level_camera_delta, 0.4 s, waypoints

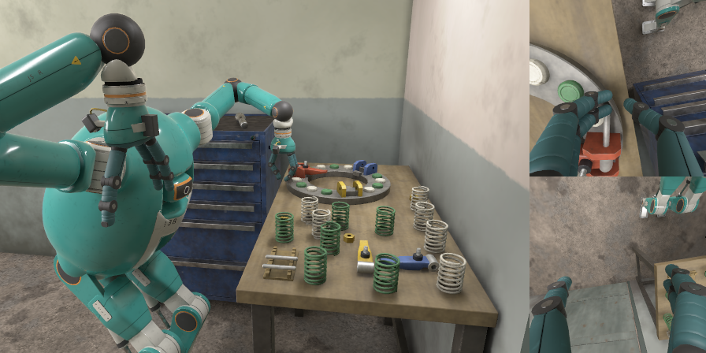R -205 218 571, 0 100 0, 29 0 96, 126, tips 0 -75 146, 12 74 147, -12 74 147. L 58 434 1328, 0 100 1, -91 0 42, 15, tips 0 17 145, 12 -16 146, -12 -15 146. Base. Camera 1287, -1 31 95, 100 2 0

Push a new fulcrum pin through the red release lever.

R500500500 L509497521500500500501t500500500i500500500m500500500
